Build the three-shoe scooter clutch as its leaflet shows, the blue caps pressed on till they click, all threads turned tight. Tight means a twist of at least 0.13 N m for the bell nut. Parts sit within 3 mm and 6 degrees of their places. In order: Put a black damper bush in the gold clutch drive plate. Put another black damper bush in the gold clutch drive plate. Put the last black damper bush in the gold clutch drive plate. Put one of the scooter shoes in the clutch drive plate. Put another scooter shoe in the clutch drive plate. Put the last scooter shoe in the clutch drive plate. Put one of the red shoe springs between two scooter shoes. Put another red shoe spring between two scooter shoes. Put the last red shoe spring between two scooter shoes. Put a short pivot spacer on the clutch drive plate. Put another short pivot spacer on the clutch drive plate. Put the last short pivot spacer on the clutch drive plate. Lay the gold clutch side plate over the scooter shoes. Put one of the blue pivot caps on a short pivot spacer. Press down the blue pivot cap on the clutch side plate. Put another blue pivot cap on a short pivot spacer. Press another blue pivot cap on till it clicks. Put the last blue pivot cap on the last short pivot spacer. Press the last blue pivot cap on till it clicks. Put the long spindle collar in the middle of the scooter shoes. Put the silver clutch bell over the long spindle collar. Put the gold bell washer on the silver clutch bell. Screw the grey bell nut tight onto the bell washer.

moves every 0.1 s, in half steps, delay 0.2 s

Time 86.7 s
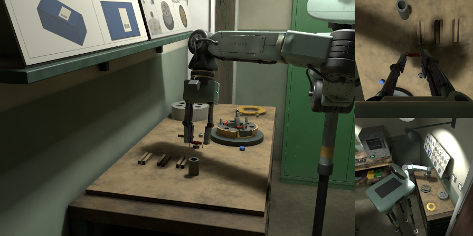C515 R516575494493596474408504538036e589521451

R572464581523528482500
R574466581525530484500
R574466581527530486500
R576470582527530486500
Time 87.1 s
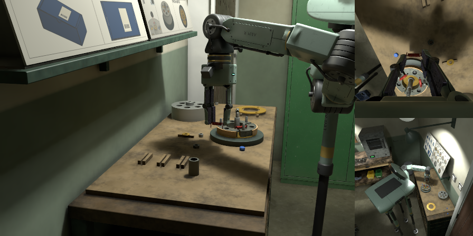C515 R530568510501599490418507556036e589522450

R571480577525528486500
R561494569523524488500e478526496
R543520547517516491500e480534493
R524542530510508495500
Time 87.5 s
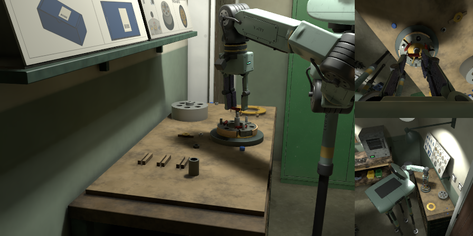C515 R546562526510599506432502573036e587526450

R511546515504504496500
R506536506
R502522502
R500512500
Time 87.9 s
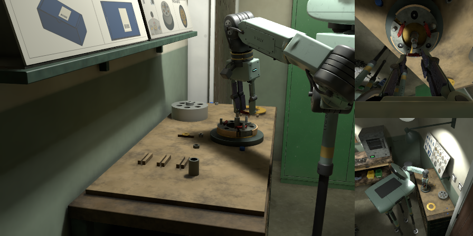C515 R550570532514598511436500577036e585531448

hold
hold
hold
hold
